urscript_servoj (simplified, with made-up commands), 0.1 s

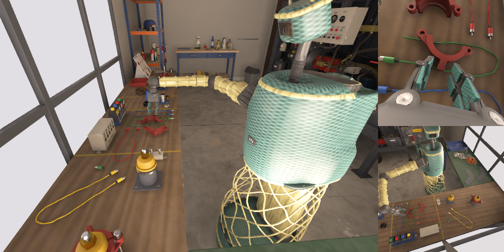R joints 133 98 50 96 112 82 -69, 579 -685 50, 19 47 -86, 93 -37 0, 44. Torso joints 582. Base. Camera 700 552 651, -27 -82 -51, -95 31 1
servoj([2.3299, 1.7045, 0.8668, 1.6697, 1.9619, 1.4349, -1.2109])
rq_move(155)
set_torso([0.582])
set_base([0.000, 0.000, 0.0000])

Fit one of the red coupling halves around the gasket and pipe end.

servoj([2.3199, 1.7043, 0.8455, 1.6652, 1.9620, 1.4073, -1.2274])
set_base([0.000, 0.000, -0.0003])
